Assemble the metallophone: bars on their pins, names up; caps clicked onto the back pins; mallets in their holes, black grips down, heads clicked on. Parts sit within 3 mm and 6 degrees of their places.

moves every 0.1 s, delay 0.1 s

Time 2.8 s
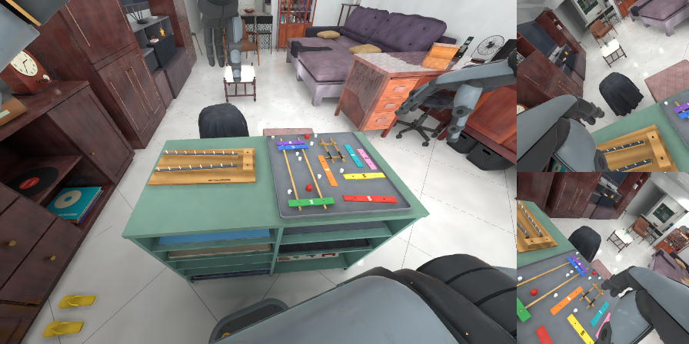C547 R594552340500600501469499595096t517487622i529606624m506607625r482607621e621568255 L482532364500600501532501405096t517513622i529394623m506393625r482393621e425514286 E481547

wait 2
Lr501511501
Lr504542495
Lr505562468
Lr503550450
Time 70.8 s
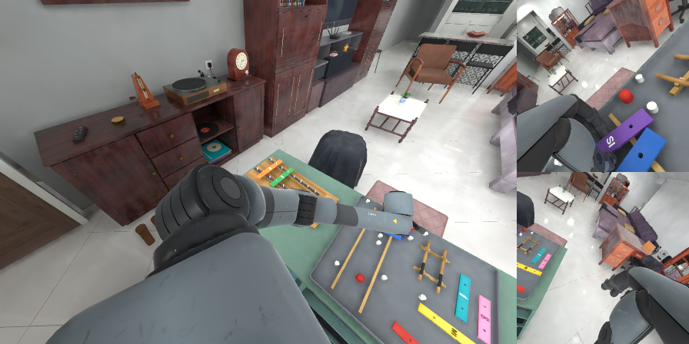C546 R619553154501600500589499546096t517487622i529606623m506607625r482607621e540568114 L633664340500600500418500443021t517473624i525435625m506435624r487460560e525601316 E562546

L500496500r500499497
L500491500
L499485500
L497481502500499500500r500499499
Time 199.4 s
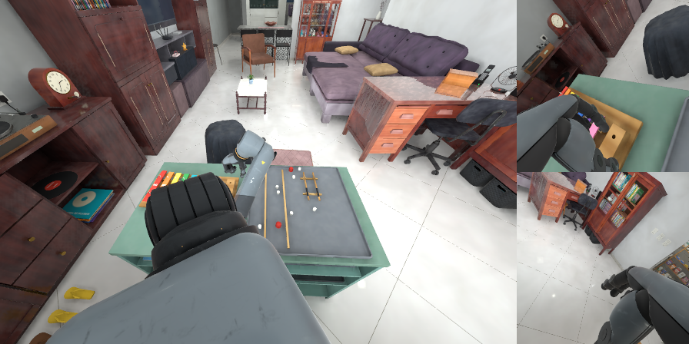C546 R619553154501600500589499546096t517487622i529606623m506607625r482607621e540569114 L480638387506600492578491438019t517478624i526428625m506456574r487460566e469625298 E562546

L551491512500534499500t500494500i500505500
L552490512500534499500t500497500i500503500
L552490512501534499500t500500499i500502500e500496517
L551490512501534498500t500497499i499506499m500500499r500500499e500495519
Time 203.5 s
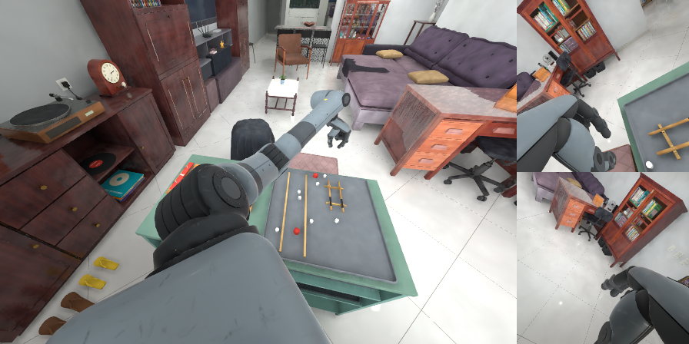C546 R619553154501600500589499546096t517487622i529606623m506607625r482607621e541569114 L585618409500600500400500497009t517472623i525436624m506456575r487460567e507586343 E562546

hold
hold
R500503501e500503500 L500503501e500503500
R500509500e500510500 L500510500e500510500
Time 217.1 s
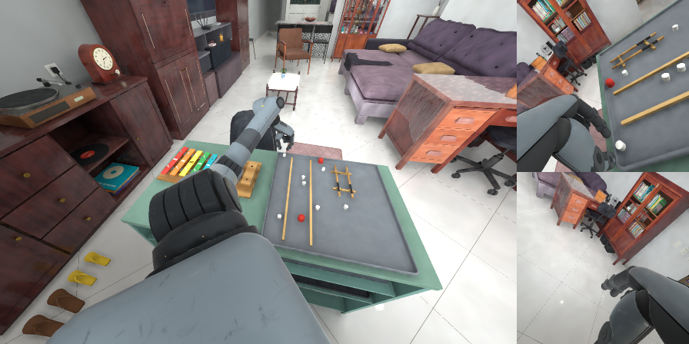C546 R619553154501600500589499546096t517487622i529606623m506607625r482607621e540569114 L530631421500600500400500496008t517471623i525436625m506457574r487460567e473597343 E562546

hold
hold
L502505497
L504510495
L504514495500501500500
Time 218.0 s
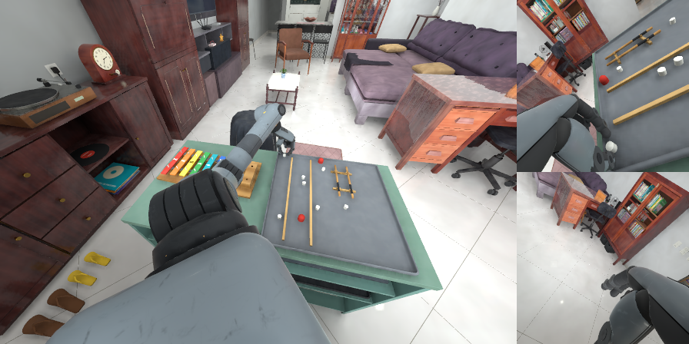C546 R619553154501600500589499546096t517487622i529606623m506607625r482607621e540569114 L532638419500600500400500497008t517471623i525436625m506457574r487460567e473599341 E562546

L499505501
Lt500501500
hold
L500503501
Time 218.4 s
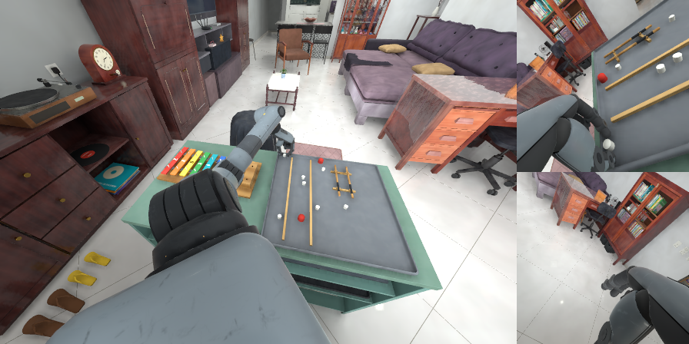C546 R619553154501600500589499546096t517487622i529606623m506607625r482607621e541569115 L532639420500600500400500497008t517471623i525436625m506457574r487460567e473599342 E562546

hold
Lt500496499i500504499m500500499r500500499
L500502501t500492498i499508498m500500497r500500497
L500500501
Lm500500497r500500497
Lm500500497r500500497
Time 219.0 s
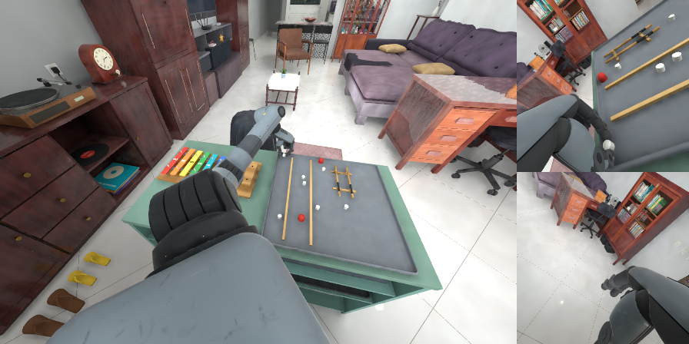C546 R619553154501600500589499546096t517487622i529606623m506607625r482607621e541569114 L532639420500600500400500497003t517468622i525442623m506457572r487460564e474599341 E562546

L501499500m500500497r500500497
Lm500500497r500500497
L500496499t501496500i500503499m500500497r500500497
L500493498m500500497
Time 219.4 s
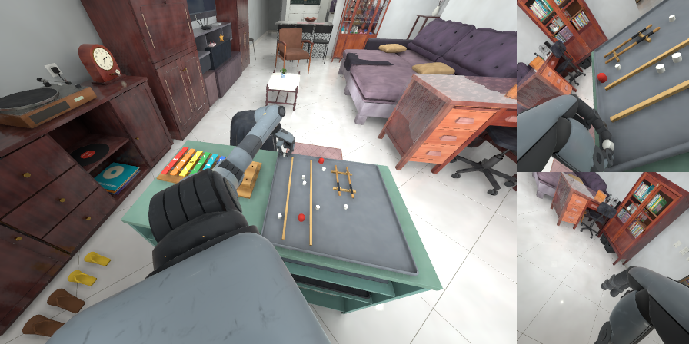C546 R619553154501600500589499546096t517487622i529606623m506607625r482607621e541569114 L532639420500600500400500497002t517467622i525441623m506456568r487460561e473599341 E562546

L499490498t501497500m500500497r500499498
L498488499t501499500i500501500m500499499
L499489499m500499501r500499501
L499491499m500500502
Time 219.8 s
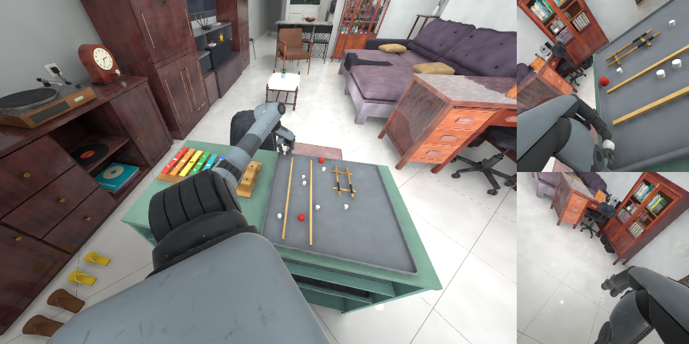C546 R619553154501600500589499546096t517487622i529606623m506607625r482607621e541569114 L532635419500600500400500497002t517467623i525441624m506456565r487459558e472599341 E562546

Lm500500503r500500502
L500498500r500500502
hold
hold
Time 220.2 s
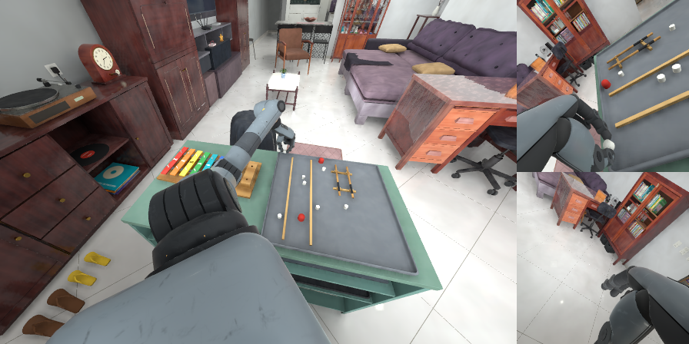C546 R619553154501600500589499546096t517487622i529606623m506607625r482607621e541569114 L532632419500600500400500497003t517467623i525440624m506456568r487459561e472599342 E562546

L499494500
L496487499500499500500
L487484496500497500500
L476485492500495500500
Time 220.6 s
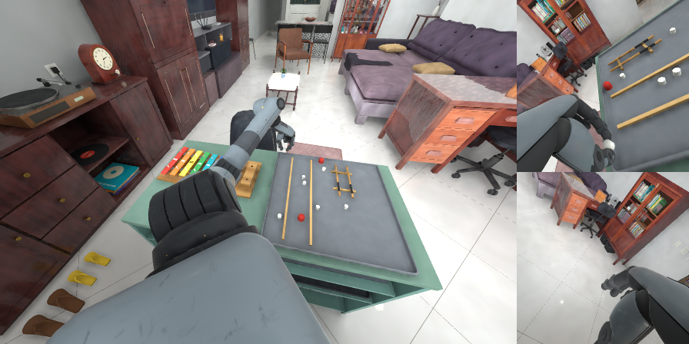C546 R619553154501600500589499546096t517487622i529606623m506607625r482607621e540569114 L530629418500600500400500496003t517467623i525440624m506456568r487459561e471598342 E562546

L465490488500493500500
L457494486499492500500i500502500
L451496485499491500500t501497499i500503499
L450496484500490500500t501496499i500504499m500500499r500500499
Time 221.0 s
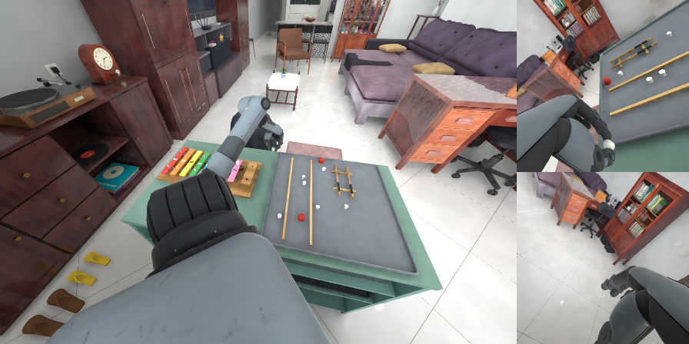C546 R619553154501600500589499546096t517487622i529606623m506607625r482607621e541569114 L514624413500600500401500485003t517467623i525441624m506456568r487459561e460603336 E562546

L450496484500490500500i500505498m500500498r500500498e475512473
L450496484499490501500t501495499m500500497r500499498
L450497484499490501500r500499498
L451497484499491500500t501494499m500500498r500499498
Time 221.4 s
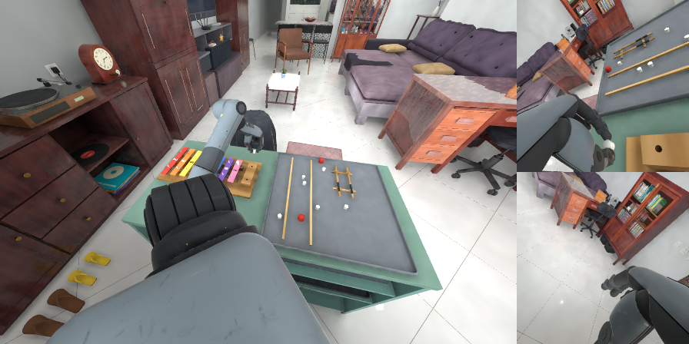C546 R619553154501600500589499546096t517487622i529606623m506607625r482607621e540569114 L489623405500600500405500468002t517467623i525441624m506456565r487458559e445608321 E562546

L453497485499491500500i500505499
L455497486500491500500m500499499
L463501488500493501500
L473506491499495501500t501497499i500504499
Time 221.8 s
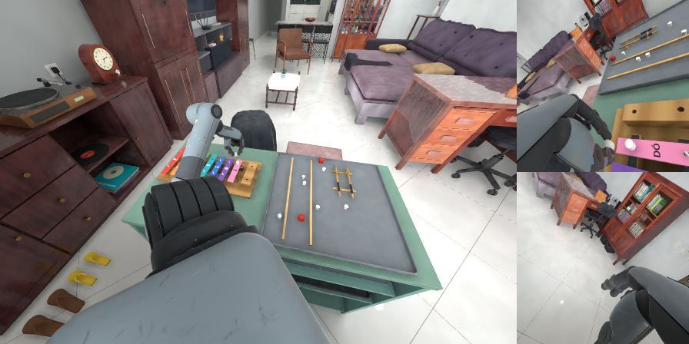C546 R619553154501600500589499546096t517487622i529606623m506607625r482607621e541569114 L470622399500600501410500456002t517466623i525441624m506455564r486457557e438610311 E562546

L485509496t501498499i500503499m500501501r500500501
L494510499500499500500m500501503r500501502
R500500500 L499507500m500501503r500501503
Lm500500503
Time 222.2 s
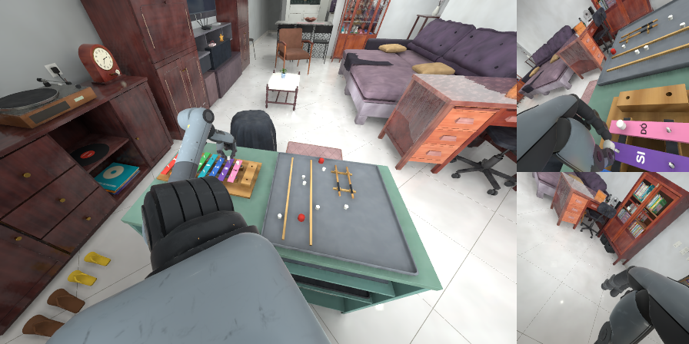C546 R619553154501600500589499546096t517487622i529606623m506607625r482607621e540569114 L466625398500600500412500453002t517467623i525441624m506456567r487458559e437611308 E562546

R500500500 L500500500
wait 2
L499503499
L499506499
L500506500
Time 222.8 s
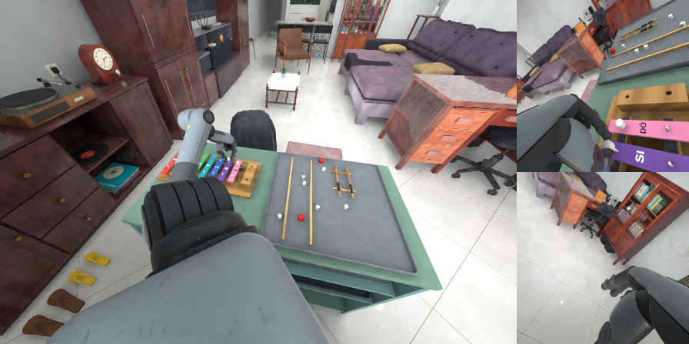C546 R619553154501600500589499546096t517487622i529606623m506607625r482607621e540569114 L465626398500600500412500453002t517467623i525441624m506456568r487458560e437611307 E562546

L500505500
L500505500
L500505500
L500503500
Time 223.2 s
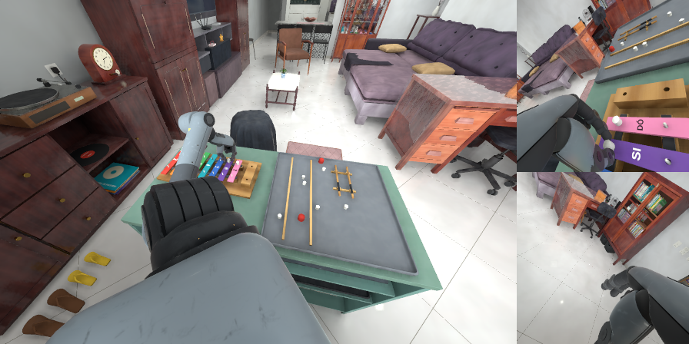C546 R619553154501600500589499546096t517487622i529606623m506607625r482607621e540569114 L465629398500600500411500453002t517467623i525441624m506456568r487458560e437612307 E562546

hold
hold
Lt500498500i500502500r500500501
Lt500499500i500501500r500500501
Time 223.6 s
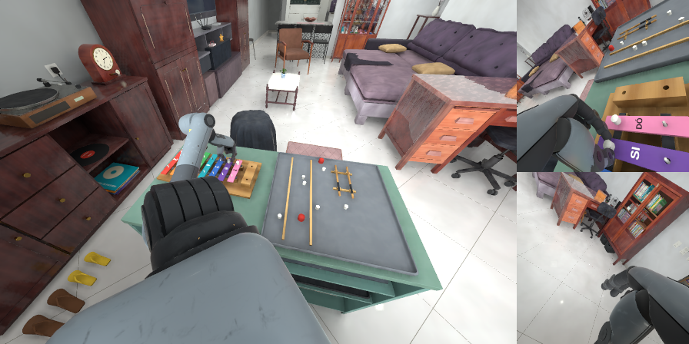C546 R619553154501600500589499546096t517487622i529606623m506607625r482607621e540569114 L465629398500600500411500453002t517467623i525441624m506456568r487458560e437612307 E562546

Lt500501500i500499500r500500499
Lt500501500r500500499
Lt500502500i500498500
hold
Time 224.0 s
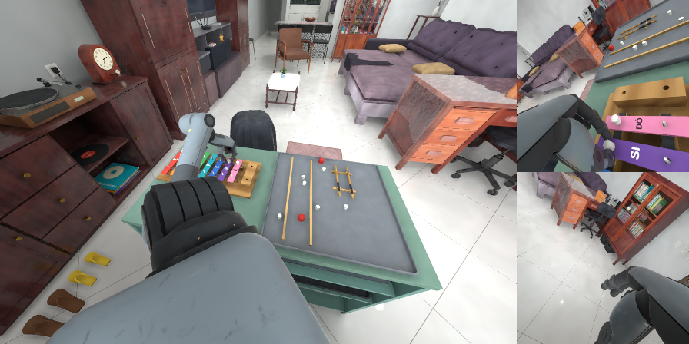C546 R619553154501600500589499546096t517487622i529606623m506607625r482607621e540569114 L465629398500600500411500453004t517469623i525440624m506456568r487458560e437612307 E562546

Li500498500m500500501r500500501
Lt500501500i500498500m500500503r500501504
Lt500501500i500498500m500500505r500501505
Lr500501504
Lt500501500i500499500m500500503r500500503
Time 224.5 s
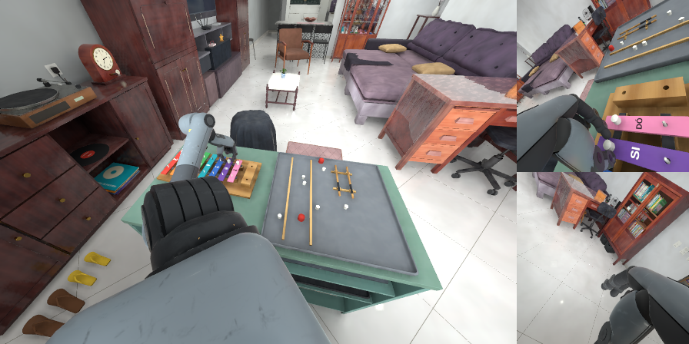C546 R619553154501600500589499546096t517487622i529606623m506607625r482607621e540569114 L465629398500600500411500453007t517470623i525437625m506456571r487459564e437612307 E562546

L500496500
L500491500m500500501r500500501
L500487500
L500485500
